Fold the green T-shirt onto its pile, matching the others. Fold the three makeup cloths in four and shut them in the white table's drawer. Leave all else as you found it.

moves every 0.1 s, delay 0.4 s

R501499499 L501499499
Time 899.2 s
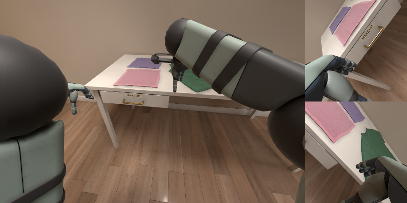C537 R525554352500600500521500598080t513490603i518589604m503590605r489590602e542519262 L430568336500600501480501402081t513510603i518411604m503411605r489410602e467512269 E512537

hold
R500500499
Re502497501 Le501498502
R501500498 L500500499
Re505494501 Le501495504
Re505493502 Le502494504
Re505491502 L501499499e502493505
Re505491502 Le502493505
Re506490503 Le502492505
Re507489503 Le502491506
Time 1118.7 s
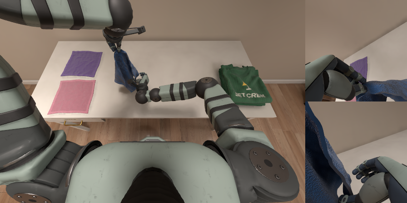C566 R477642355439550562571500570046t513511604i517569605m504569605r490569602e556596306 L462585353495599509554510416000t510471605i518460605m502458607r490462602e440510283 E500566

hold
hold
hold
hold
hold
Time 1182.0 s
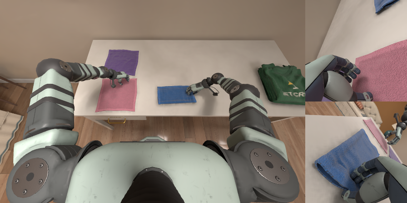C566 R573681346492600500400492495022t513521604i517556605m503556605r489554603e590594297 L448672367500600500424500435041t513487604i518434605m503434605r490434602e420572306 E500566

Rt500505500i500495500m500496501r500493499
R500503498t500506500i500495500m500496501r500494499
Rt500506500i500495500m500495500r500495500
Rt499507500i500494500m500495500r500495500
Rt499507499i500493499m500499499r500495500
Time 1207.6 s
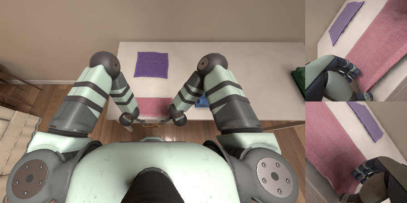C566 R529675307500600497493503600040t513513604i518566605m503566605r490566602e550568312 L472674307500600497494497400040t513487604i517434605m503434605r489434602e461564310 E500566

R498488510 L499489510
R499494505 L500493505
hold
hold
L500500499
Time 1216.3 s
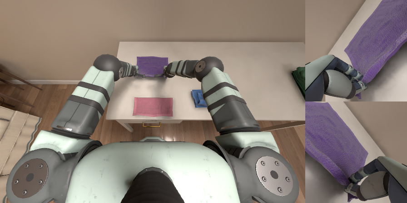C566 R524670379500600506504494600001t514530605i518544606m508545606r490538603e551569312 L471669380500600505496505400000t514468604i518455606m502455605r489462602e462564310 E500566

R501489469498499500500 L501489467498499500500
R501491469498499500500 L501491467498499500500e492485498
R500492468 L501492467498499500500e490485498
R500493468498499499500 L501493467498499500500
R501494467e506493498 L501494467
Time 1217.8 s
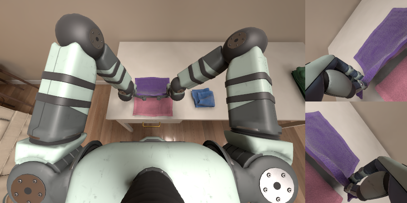C566 R526658334500600500500500600001t514530605i518544606m508545606r490538603e559550310 L472657334500600500501500400000t514467604i518454606m502455605r489462602e460541305 E500566

R499499500 L499500500i497524488
R499500505499500500500 L499500505499500500500
R499500512497500500500 L500500511497500500500
R500501519496500500500 L500500519496500500500m499511494
R500501524495499500500 L499501524495500500500
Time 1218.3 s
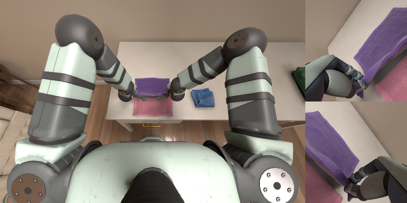C566 R526658334500600500500500600001t514530605i518544606m508545606r490538603e559550310 L472657333500600500500500400000t515467604i519455606m504456606r489462602e459541305 E500566

R500502526495499500500 L499503526494500500500
R500502527494500500500 L499503526494500500500
R500504526494500500500 L499504526494500500500
R499505525494500500500 L500505525493500499500
R500506525493500500500 L500507525493500500500
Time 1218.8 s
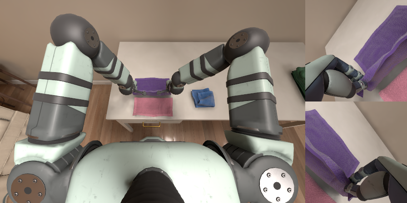C566 R526659344500600493499507600001t514530605i518544606m508545606r490538602e561550309 L472658343500600493500493400000t515467604i519455606m505455606r489462602e456542306 E500566

R500508524493500500500 L499509524493500500500
R500511523493500500500 L499511523493500500500
R500515521492500500500 L499514521493500500500
R500517519492500500500 L500517519492500500500
R500519518492500500500 L500519518492499500500
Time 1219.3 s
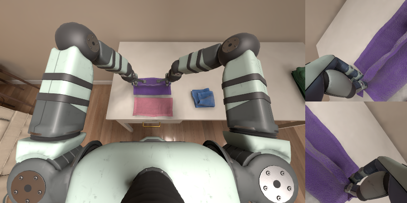C566 R526662358500598480499520598002t514530605i518543606m508545605r490538602e557557311 L472661357500598480500480402000t515467604i519455606m505455606r489462602e454550309 E500566

R501521516492500500500 L499521516492500500500
R502522514493501500500 L499521513493500500500
R503518510495501500500 L499517509495500500500
R499510504496500500500e480549484 L500511504496500500500
Re488528489 L500504500
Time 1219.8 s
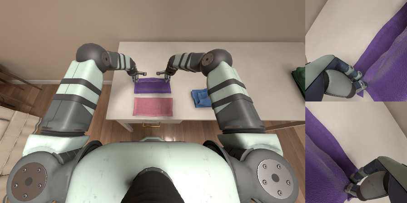C566 R526672369500594465499535594001t514530605i518543606m508545605r490538602e547575311 L471670368500594465501465406000t515467604i519455606m505455606r489462602e456569311 E500566

R499497497
hold
L500499498
hold
hold
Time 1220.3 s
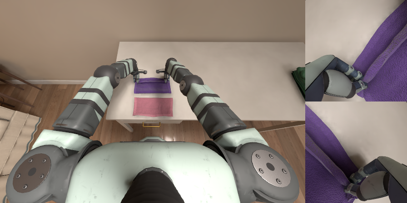C566 R526678373500590457500543590001t514530605i518543606m508544605r490538602e538593305 L472677372500591458500458409000t515467604i519455606m505455606r489462602e458583309 E500566

hold
hold
hold
hold
R502499498503500500500t503534482i497480490r500501500 L500499499503500500500t502469483i497522489m499510494r500499501
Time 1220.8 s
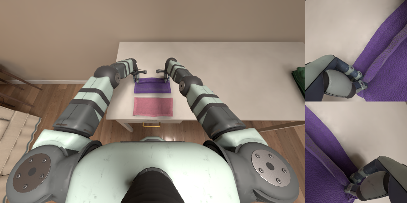C566 R526678373500591458500542591001t514530605i518543606m508544605r490538602e538593306 L472677372500591458500458409000t515467604i519455606m505456606r489462602e458583309 E500566

R501499499506500500500t501520491i499492496m496498498r499508501 L499499500505500500500t500483491i498510495m498501497r499491502
R500498499507500500500t500497498i499511500m496513500r499523502 L499499500506500500500t498506499i499491499m499488499r499480502
R500497499506500500500t499484499i499520500m498517500r499527501 L500499500507500500500t498520501i499482500m498484500r500477501
R500498499506500500500t500480500i499519500m498519500r500519499 L500498501507499500500t498523501i499482499m499484500r500481499
R501498500507500500500i499517499m499513500r501509498 L499499501506499500500i500485499m499486501r502490498
R500499500507500500500t500493500i500507499m499506500e504492502 L499499501507500500500t500507500i500494499m500493500r501494499
R500499501507500500500t500499500 L500499501507501500500t500501500
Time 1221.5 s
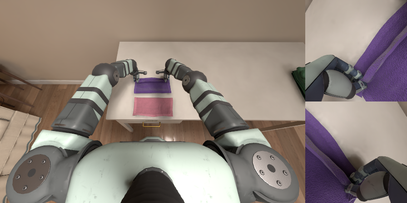C566 R526678374500594465500535594006t513530604i518548606m504551605r488552604e542586308 L471677373500594465500465406005t514468603i518450606m504450604r488450604e457579310 E500566

R500499500506500500500i500499500 L500499501506500500500
R501499500506500500500 L499499501506500500500
R500499501507500500500 L500499502507500500500
R500499501506500500500 L500499501506500500500
R500499500504500500500 L500499500504500500500
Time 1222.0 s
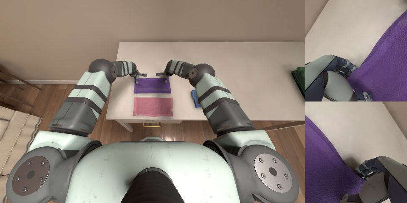C566 R526678376500597477500523597041t513512604i518566605m503566605r489566602e546581310 L471677375500597477500477403041t512488605i517434605m503434605r489434603e457576310 E500566

hold
hold
hold
hold
hold
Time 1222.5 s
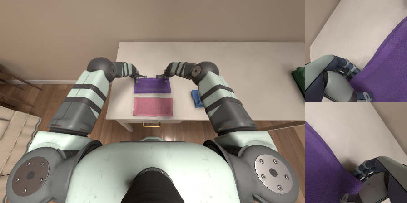C566 R526679377500599486500514599040t513513604i517565605m503566605r489566602e547579310 L471677376500599486501486401041t512487605i517434605m503434605r489434603e456575310 E500566

L500500499
hold
L500499499
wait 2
R500496506505500500500 L499497507505500500500
R501495512509500500500 L499496514509500500500
R501496508 L499497510506500500500
R500498502502500500500
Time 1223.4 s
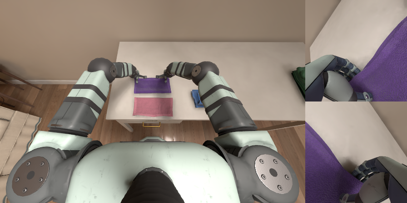C566 R526679377500599486500514599040t513513604i517565605m503566605r489566602e547579310 L471678376500599486501486401041t512487605i517434605m503434605r489434603e456575310 E500566

L500499499501500500500
hold
hold
R501493498501496500500t500498500i500502500m500502500r500502500 L499495498501502500500
R500488498502492501500t500495500i500506500m500505500r500506500 L496491498502505500500
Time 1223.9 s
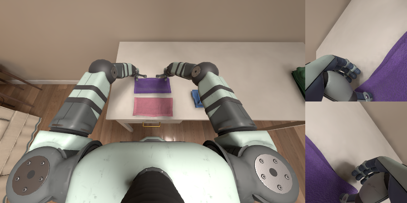C566 R526678381500600494500506600040t513513604i517565605m503566605r489566602e547580310 L471677381500600494501494400041t512487605i517434605m503434605r489434603e456577310 E500566

R498484497504488501500t500494500m500505500r500506500 L490483498503508500500
R496483495504485501500t500496500m500504500 L486479498504510499500
R494486495503483500500 L485480497503510499500
R495492495501483500500 L486485494502508499500
R493495494500483500500 L486488491502507499500
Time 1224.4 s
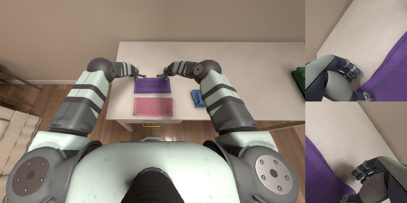C566 R525675381500600497492503600046t513510604i517569605m503569605r489569602e551575311 L470674381500600497496497400041t512487605i517434605m503434605r489434603e454572311 E500566

R492496493500483500500 L485489488502507499500
R490496491500483501500 L481488485502507500500
R489496490501483501500 L480487483502507499500
R488497490501483500500 L479487480502507499500
R487497489500483500500 L479488479502506499500
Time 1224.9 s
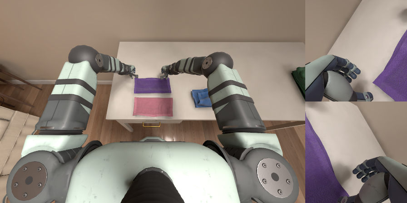C566 R522669379500600500461500592051t513507604i517571605m503572605r489572602e554570312 L462666379501600502479502402041t512487605i517434605m503434605r489434603e446561311 E500566

R487497490500483500500 L481489480502506499500
R488498490500483500500 L483490480501507499500
R489499490500483500500 L485491481501507500500
R489499491500483500500 L487492481502506500500
R490500491500483500500 L489492481502504499500
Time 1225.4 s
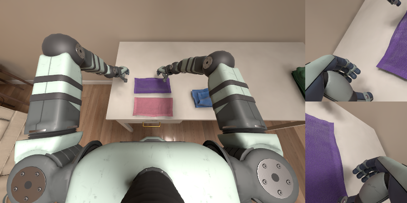C566 R516668374500600500433500574051t513507604i517571605m503572605r489572602e554569312 L451659369503600506467506406041t512487605i517434605m503434605r489434603e436552309 E500566

R490501491500483500500 L490492481502503498500
R490502491500483501500 L491493481502503499500
R490504491500483501500 L492494482502503499500
R491506492500483500500 L493494482502502499500
R491507493500483500500 L493495481502502499500
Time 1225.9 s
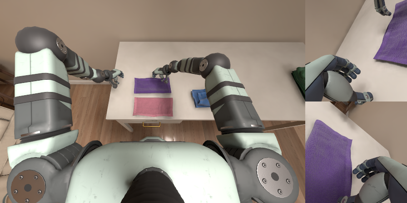C566 R510668370500600500413500549051t513507604i517571605m503572605r489572602e551573311 L443655359504599509458510410041t512487605i517434605m503434605r489434603e429547306 E500566

R491508493500483500500 L494495482502503499500
R491508492501484500500 L496495483502503499500
R494507493501487500500e489536487 L498497485502502499500
R497505494500491500500e488531486 L499498489501501499500
R500502495500496500500 L500499494
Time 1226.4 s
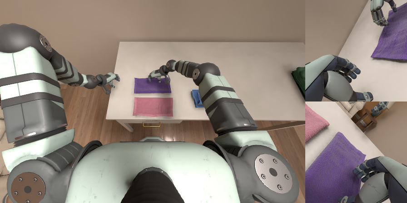C566 R504672366500600500402500517051t513507604i517571605m503572605r489572602e548587309 L438652350507599513454515413041t512487605i517434605m503434605r489434603e423544303 E500566

hold
hold
hold
hold
hold
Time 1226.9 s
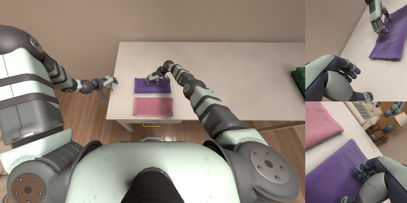C566 R501676365500600500400500500051t513507604i517571605m503572605r489572602e544598305 L437651345509599515452517414041t512487605i517434605m503434605r489434603e420544302 E500566

L502499499
hold
hold
hold
R501500497
R501503498
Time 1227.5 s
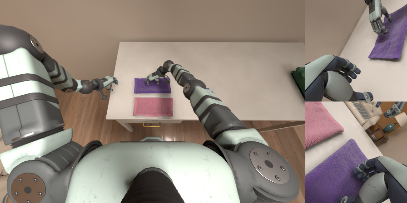C566 R501675365500600500400500500051t513507604i517571605m503572605r489572602e544598305 L438651345509599514452517414041t512487605i517434605m503434605r489434603e420544302 E500566

R501506498e491507494
R501506495e494499500
R500503494e497497501
Re499499500
hold
hold
